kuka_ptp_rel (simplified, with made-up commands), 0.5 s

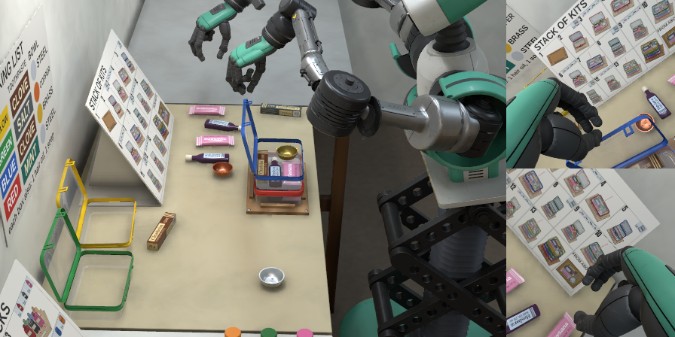R joints 116 73 -97 94 93 -56 3, 595 -345 202, 8 3 -100, 94 33 8, 34, tips 15 23 124, 24 72 125, 7 72 125, -10 40 66, -21 39 59. L joints 118 21 -84 103 72 -91 80, 498 -44 260, 1 -2 -100, -100 2 -1, 1, tips 15 -40 123, 23 -56 125, 6 -56 125, -10 -40 65, -21 -39 59. Torso joints 200. Base. Camera 488 1582 1075, 0 -84 -54, -100 0 1

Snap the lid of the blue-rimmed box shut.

R: PTP_REL {A1 0.19, A2 0.03, A3 0.11, A4 0.08, A5 0.00, A6 -0.21, A7 0.06}
L: PTP_REL {A1 -4.86, A2 1.96, A3 -4.47, A4 -2.74, A5 -4.39, A6 6.28, A7 -2.44}
L: GRIP(0.0)
L: SET_thumb({thumb_x -0.3, thumb_y -5.9, thumb_z -0.4})
L: SET_index({index_x -0.4, index_y 6.1, index_z -0.4})
L: SET_middle({middle_x 0.0, middle_y 5.5, middle_z -0.1})
L: SET_ring({ring_x -0.2, ring_y 0.1, ring_z 0.0})
SET_torso({t1 -1.1})
